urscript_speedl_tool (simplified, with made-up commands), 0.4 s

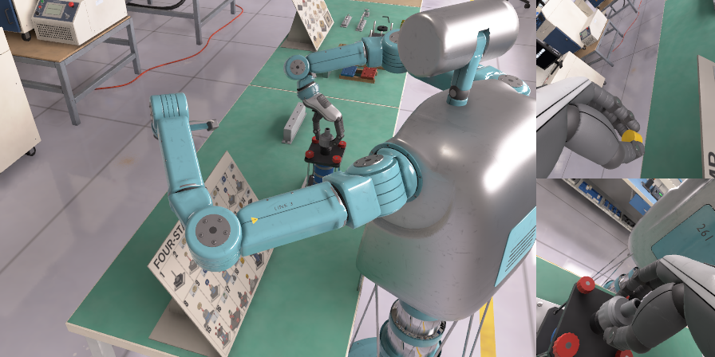R 172 763 1166, 0 100 -3, 80 -1 -60, 34, tips 15 22 124, 24 71 125, 6 70 125. L -215 666 916, 0 100 0, 38 0 -92, 13, tips 15 -30 124, 24 -56 125, 7 -60 124. Base. Camera 1783, 0 62 79, 100 0 0

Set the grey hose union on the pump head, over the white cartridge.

right: speedl(in_tool([0.002, 0.000, 0.032, 0.00, 0.00, 0.00]), a=5)
right: rq_move(205)
right: set_thumb([0.000, 0.000, 0.000])
right: set_index([0.000, 0.000, 0.000])
right: set_middle([0.000, 0.000, 0.000])
left: speedl(in_tool([0.000, 0.000, 0.000, 0.00, 0.00, 0.00]), a=5)
left: rq_move(255)
left: set_thumb([0.000, 0.000, 0.000])
left: set_index([0.000, 0.000, 0.000])
left: set_middle([0.000, 0.000, 0.000])
set_base([0.000, 0.000, 0.000])
